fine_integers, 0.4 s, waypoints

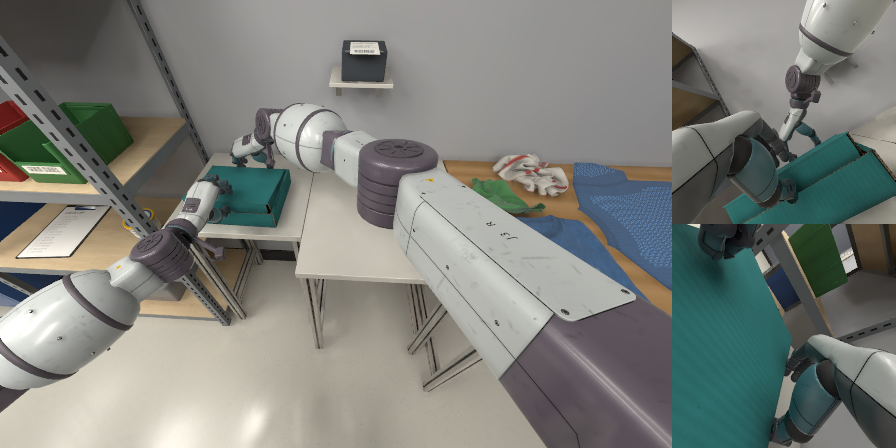R 972 288 60, 45 1 -89, 12 99 7, 76, tips 21 10 153, 29 106 155, 6 106 155. L 745 319 98, 73 -2 -68, -68 3 -73, 30, tips 21 -33 153, 30 -84 154, 6 -84 154. Base. Head 0 48. Camera 216 0 584, 67 0 -74, 0 -100 0
97186,28805,5964,1840,26706,567,7573,2124,981,15303,2949,10600,15460,581,10589,15452,74464,31871,9795,-17013,17779,-7655,3035,2103,-3306,15328,2962,-8388,15448,553,-8374,15438,0,0,0,5,8389

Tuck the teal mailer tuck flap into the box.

97027,28912,5738,1751,26717,521,7512,2413,908,15293,3173,10562,15498,583,10596,15446,73722,31926,9320,-17731,18550,-6712,3755,2303,-3075,15280,2963,-8681,15448,553,-8666,15438,0,-6,0,3,8388
